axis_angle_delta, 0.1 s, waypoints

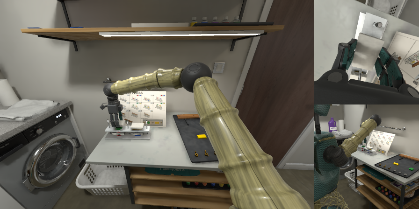R 791 146 119, 0 0 -100, 98 -20 0, 55. Base. Camera 141 -17 539, 89 -16 -42, -18 -98 0

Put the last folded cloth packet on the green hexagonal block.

position: 0.0 0.0 0.0; rotation: 0.28 0.09 -0.96 0.7; gripper: 5.1
base: 0.0 0.0 0.0
